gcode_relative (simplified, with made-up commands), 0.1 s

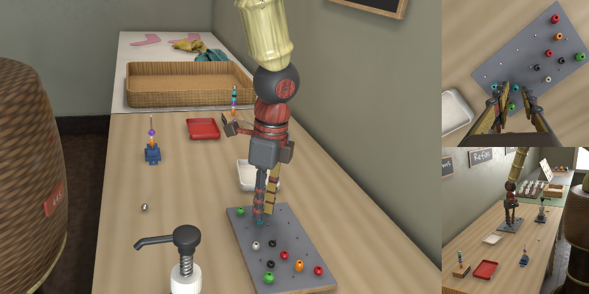R 556 160 57, 0 0 -100, -37 -93 0, 26. Camera 471 -476 531, -1 88 -47, 100 4 5

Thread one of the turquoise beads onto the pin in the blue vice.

G91 G1 X0.1 Y-0.2 Z-5.5
